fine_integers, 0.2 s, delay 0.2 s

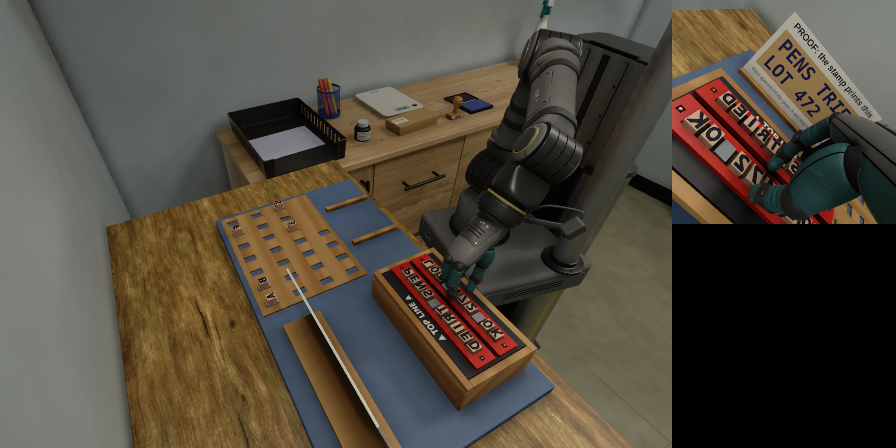R 332 305 110, 0 0 -100, 98 21 0, 5, tips 20 23 105, 19 54 106, 5 28 69. Base. Camera 601 609 550, -19 -73 -65, -96 27 -1
33231,30502,10986,-19733,-24431,-12,522,2003,2320,10514,1898,5397,10604,451,2807,6906,0,0,0

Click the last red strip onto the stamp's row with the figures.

33236,30488,11687,-19736,-24443,-22,505,1566,2167,10459,1808,5630,10539,401,3912,8506,-2,-1,0
